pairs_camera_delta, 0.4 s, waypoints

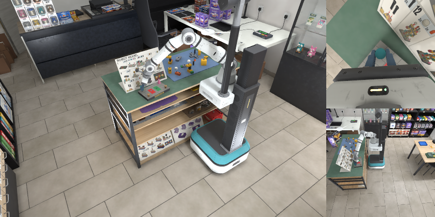R -179 -178 1831, -33 69 64, 11 -65 75, 28. Base. Camera 1120, -4 -76 -65

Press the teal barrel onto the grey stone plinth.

position x=+1 y=+14 z=+13 grip=-28 | base forward=+0 left=+0 turn_left=+0.0
